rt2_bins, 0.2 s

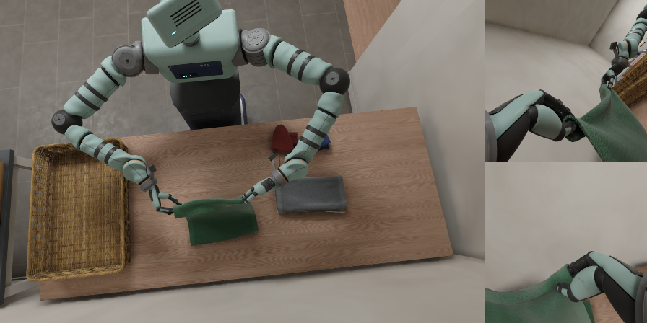R 605 -111 229, 28 87 -40, 96 -26 11, 0, tips 13 36 103, 18 47 105, 3 45 104. L 606 137 269, 37 -62 -69, -35 60 -72, 0, tips 15 -35 103, 19 -48 105, 4 -46 104. Base. Camera 659 128 1186, -20 1 -98, 10 99 -1

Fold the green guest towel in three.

0 126 128 126 128 128 128 255 128 128 128 128 128 128 128 128 128 125 128 126 130 130 126 255 128 128 128 128 128 128 128 128 128 128 128 128
